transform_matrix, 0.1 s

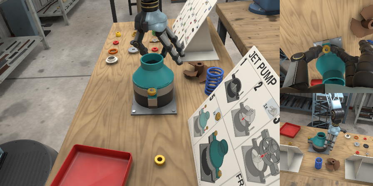R 862 35 122, 0 0 -100, 90 -43 0, 25, tips 0 -25 176, 30 106 170, 0 23 177, -30 110 169. Base. Camera 775 -712 536, 2 78 -62, 99 -10 -9
matrix: 0.432 0.902 -0.003 0.862 0.902 -0.432 0.003 0.035 0.002 -0.004 -1.000 0.122; gripper: 0.025; thumb: 0.000 -0.025 0.176; index: 0.030 0.106 0.170; middle: 0.000 0.023 0.177; ring: -0.030 0.110 0.169
base: 0.000 0.000 0.000

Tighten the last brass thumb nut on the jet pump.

matrix: 0.040 0.999 -0.004 0.862 0.999 -0.040 0.001 0.035 0.001 -0.004 -1.000 0.122; gripper: 0.026; thumb: 0.000 -0.026 0.176; index: 0.030 0.107 0.170; middle: 0.000 0.022 0.177
